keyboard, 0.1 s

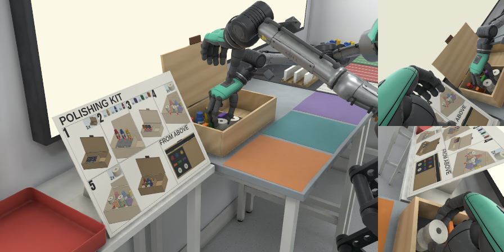R 103 546 1221, -12 99 -8, -83 -14 -53, 33, tips 15 22 125, 24 70 125, 7 69 125, -10 43 56, -22 42 51. L 86 298 967, -10 93 35, 26 36 -89, 51, tips 15 -14 125, 21 -80 125, 4 -80 125, -12 -81 122, -28 -83 110. Base. Camera 1439, 0 42 91, 100 0 0

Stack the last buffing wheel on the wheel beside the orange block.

R> f2 x15
